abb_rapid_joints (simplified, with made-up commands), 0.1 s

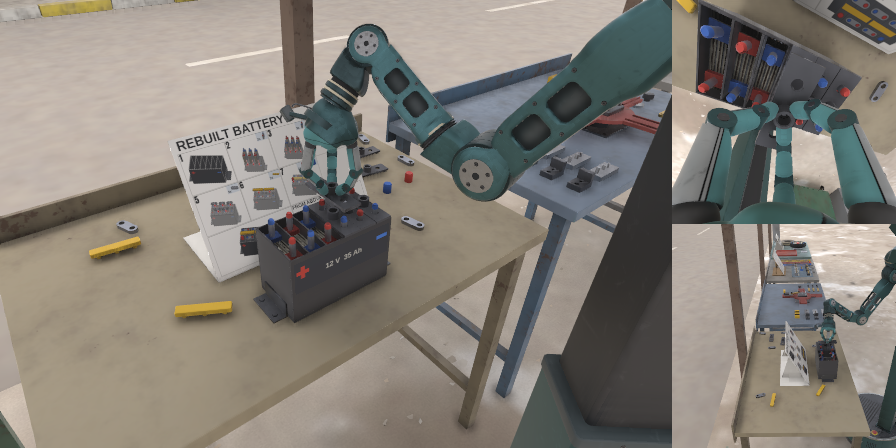R joints -53 27 100 38 -106 129, 294 391 228, 0 -1 -100, 53 -85 1, 16, tips 0 -16 152, 14 8 152, -14 8 151. Torso joints 825. Base. Camera -451 352 664, 82 3 -57, 5 -100 1
MoveAbsJ [-52.9,26.8,99.9,38.3,-106.2,128.9], v10, fine, tool0;
g_MoveTo 15.6;
Set_thumb [0.0,-15.6,151.5];
Set_index [13.9,8.0,152.0];
Set_middle [-14.4,8.3,151.2];
Set_torso [825.1];
Set_base [0.0,0.0,0.0];

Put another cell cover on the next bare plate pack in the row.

MoveAbsJ [-55.7,28.9,95.0,39.5,-104.9,125.4], v200, fine, tool0;
g_MoveTo 25.9;
Set_thumb [0.0,15.4,130.5];
Set_index [-24.1,-14.0,117.0];
Set_middle [21.6,-12.7,119.2];
Set_base [0.2,0.0,0.0];
